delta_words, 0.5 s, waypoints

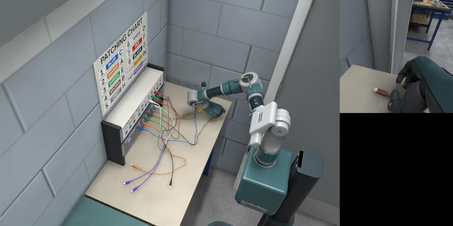R 330 1317 1290, 31 84 44, 89 -9 -45, 6, tips 17 32 107, 18 62 108, 6 44 74, -10 40 66, -22 39 59. Base. Camera 1345, 3 72 69, 100 -4 0

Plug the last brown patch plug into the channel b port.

R right 6 down 24 away 25 cw 1 tipleft 1 open 1t500500500i500500500m500500499r500499500l500500500 B500500500
